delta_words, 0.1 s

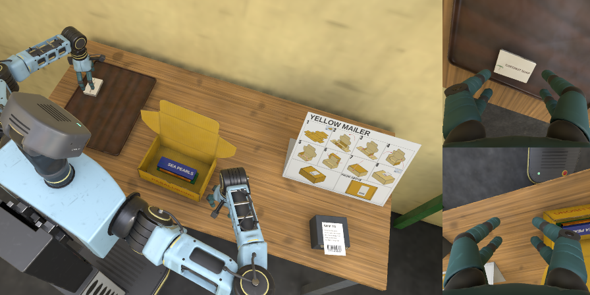R 127 1116 384, 0 100 0, -86 0 52, 50, tips 19 -33 131, 19 33 131, -19 33 131, -19 -33 131. L -435 1206 951, 0 100 0, 16 0 -99, 80, tips 18 48 131, 19 -48 131, -19 -50 131, -19 50 131. Base. Camera 2085, 9 88 47, 99 -10 0

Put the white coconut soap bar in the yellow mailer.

R right 0 tipaway 0 close 1t500500500i500500500m500499500r500500500 L right 2 down 2 away 2 ccw 25 close 7t500495500i500505500m500504500r500496500 B500500500
